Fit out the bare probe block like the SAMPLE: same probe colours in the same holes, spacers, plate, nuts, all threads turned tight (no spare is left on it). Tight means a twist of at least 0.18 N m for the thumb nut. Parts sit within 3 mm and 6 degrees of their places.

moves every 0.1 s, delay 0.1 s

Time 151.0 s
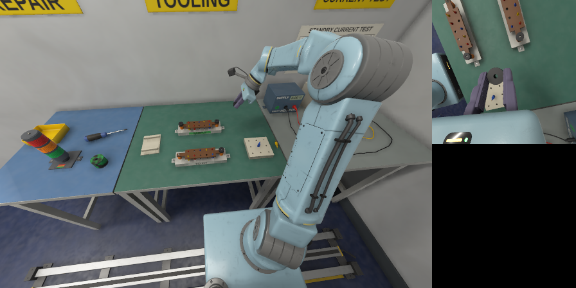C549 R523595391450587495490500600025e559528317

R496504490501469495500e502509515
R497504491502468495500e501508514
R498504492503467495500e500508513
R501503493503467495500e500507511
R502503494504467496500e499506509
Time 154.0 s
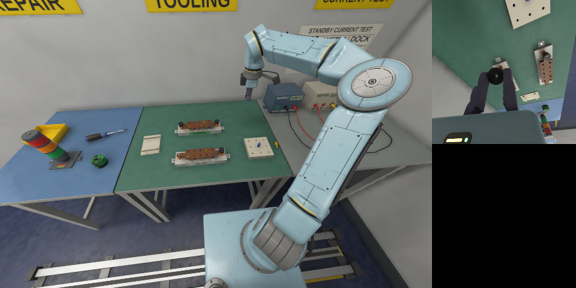C549 R537588392502600500496500400025e583540325

R502498501500494501500
R502498501500495501500
hold
R501499500500499500500
hold
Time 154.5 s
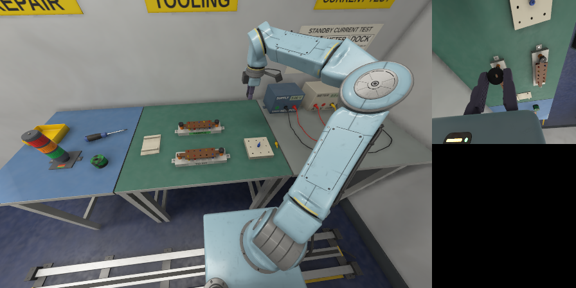C549 R539587392500600500506500400025e585541325

hold
hold
R491505495501494498500e499502502
R482510489501488495500
R473515484501483493500
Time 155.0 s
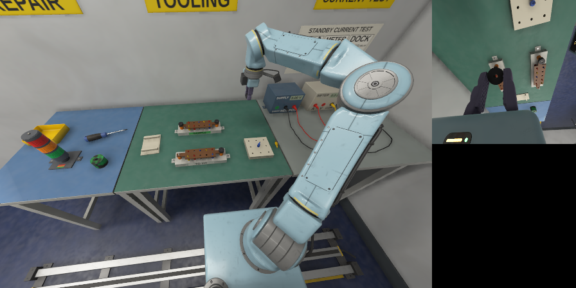C549 R536588391502600501512500401025e585541326

R467518481502480491500
R462521479504476490500e483496506
R460521478505475490500e482497507
R460522478505474491500e479498508
R459522477506475491500e476498508
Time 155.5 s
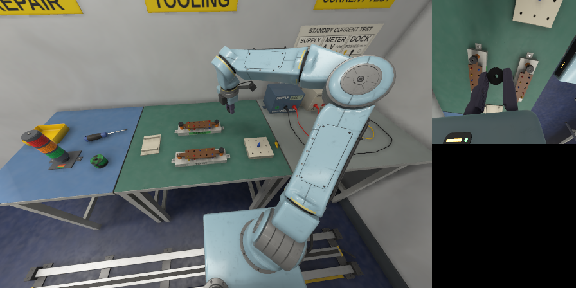C549 R515600379519597513556500417025e574539329

R459522477507475492500e475498508
R459522478508474493500e473499509
R459522479508474493500e471500509
R458523478509474494500e469502509
R458522478510474495500e468503509
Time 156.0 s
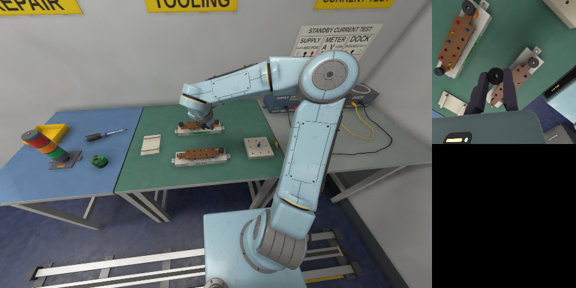C549 R493612366520591537588500453025e558539333

R458522478511475496500e466504509
R457522478511475497500e464505508
R458521479510475498500e465506507
R464518482509478500500e470506506
R470515485508482500500e474506505
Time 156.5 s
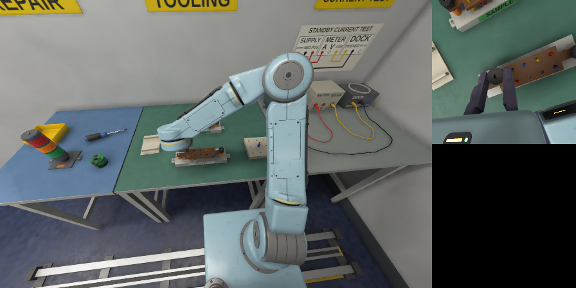C549 R471624355501580560600500498025e539541337

R479511489506487500500
R485508492503491500500
R492504496501495501500
hold
hold
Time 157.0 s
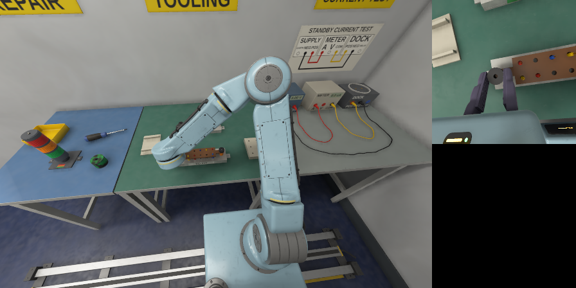C549 R463627351492577564599501513025e533543338

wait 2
R500502500
R500505501
R499506501
R499506500
R500505500
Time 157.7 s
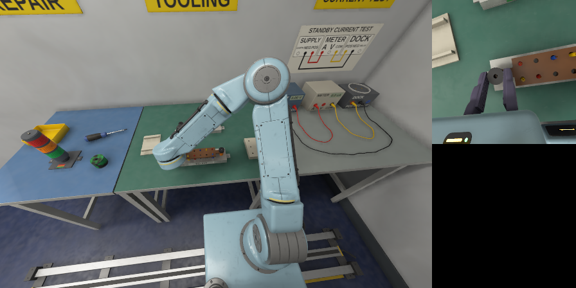C549 R463629351492577563599501512025e532544339

R501506500
R500506500
R500504500
hold
R500500500
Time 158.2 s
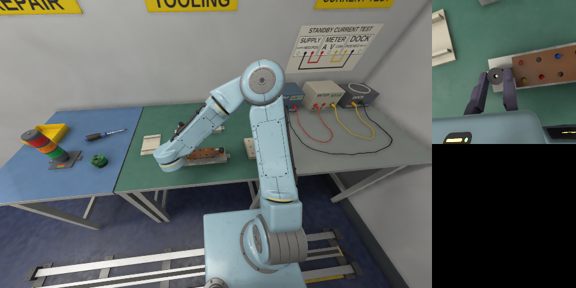C549 R463632351492577563599500512025e531545340

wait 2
R500500500500500500510
R500500500500500500508
R502500501
R503500501
R502500500496498499500
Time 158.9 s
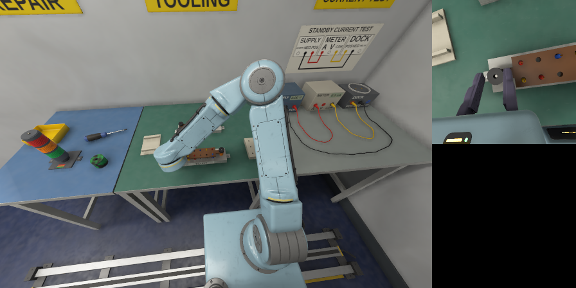C549 R464632351492577563599500512033e531545340

R500500500491495498500e516506509
R500500501486493498500
R500501501482492497500
R500501500481491496500
R499501500481491496500
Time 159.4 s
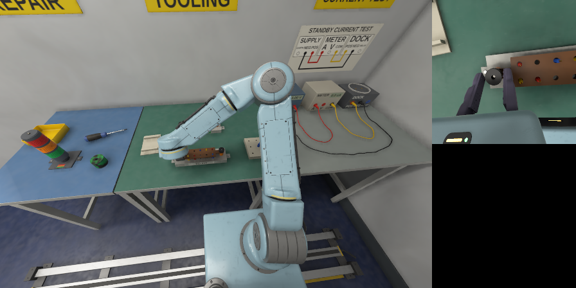C549 R464632351490588547598500522033e539549345

R499500500481491495500e511518515
R500500501481491494500
R500500500483492494500
R500500500485492494500
R500500500489494495500
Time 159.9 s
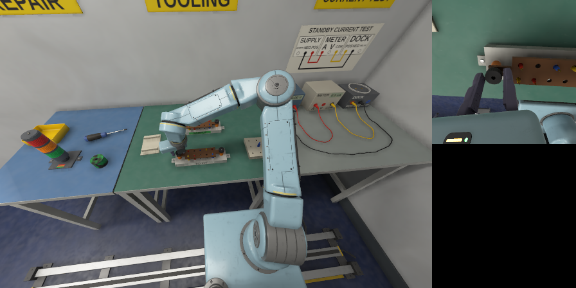C549 R464632351495599513593500537033e544557351

R500500500492496497500
R500500500496498498500
hold
R500500500500500500500
R500500500
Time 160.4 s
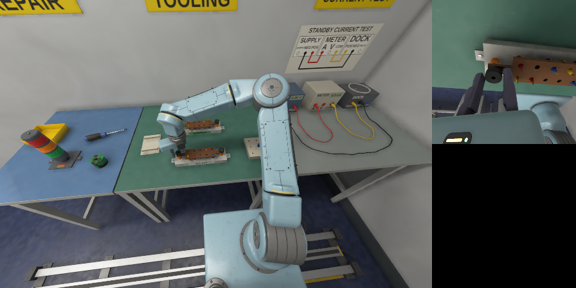C549 R464632352500600500590500544033e543560354

R500500500500500500490
R498500499
R497501499500503500500
R499501498500514500500e498501501
R500501497500527500496
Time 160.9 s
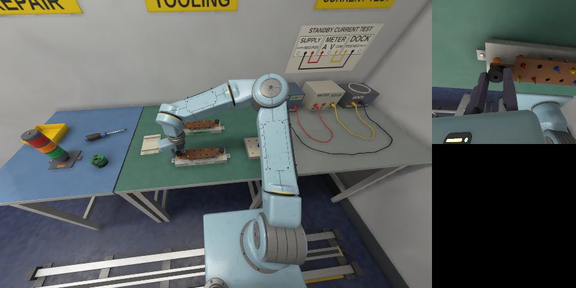C549 R463632351500600500591500542025e542560354

R500501496500539500500e494480485
R500501494500547500500e486462470
R498501494500552500500e478455460
R497501494500553499500e473459457
R496501495500554499500e476471464
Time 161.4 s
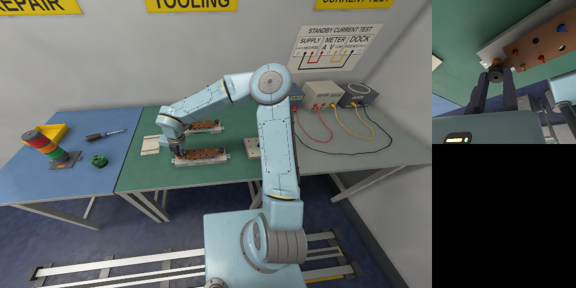C549 R463633349500600500595500470025e537547343

R495501495500552500500e484484478
R495501496500552500500e487490485
R494501497500553500500e487493487
R493501498500554500500e486494488
R493501499500555500500e486495488
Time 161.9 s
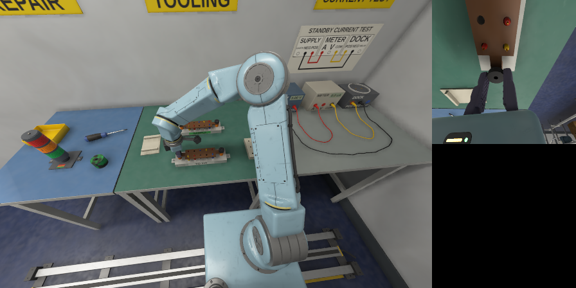C549 R461632347500600500526500404025e528537330

R493501500500554500500
R494501501499553500500
R494501502499553500500
R495501503499553500500
R496501504499554500500
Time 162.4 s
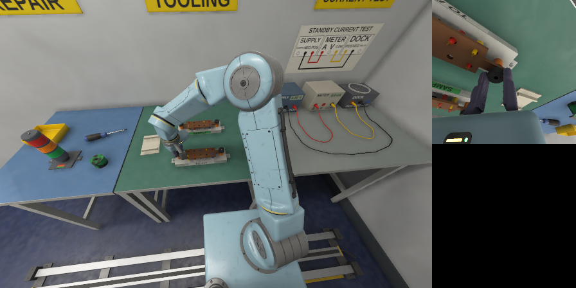C549 R458632348500600500431500427025e521534323

R497501504499554500500
R498501504500555500500e490498493
R499501504500553500500
R500501504499554500500
R501501504499554500500
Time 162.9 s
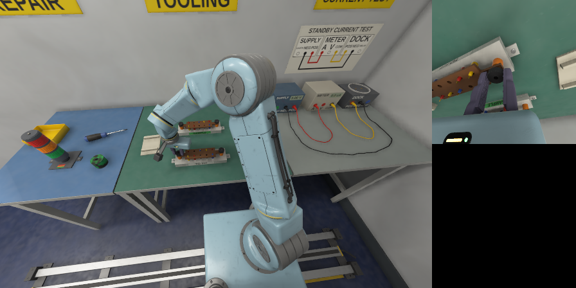C549 R458633351500600501405500530025e514533317

R502501503499555500500
R503501502500554500500
R503501501500554500500
R504501500500554500500
R503501499500545501500
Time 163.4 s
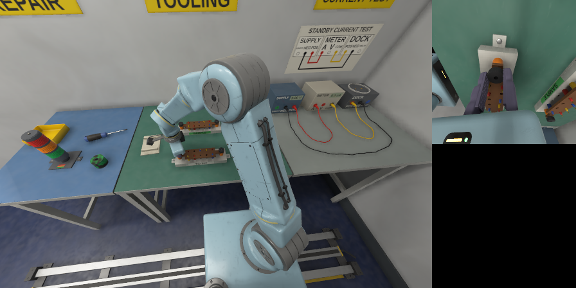C549 R460633353500600500476500597025e509532311

R502501499500534501510
R500501499499519500508e500500499
hold
R499501498500501500500
hold
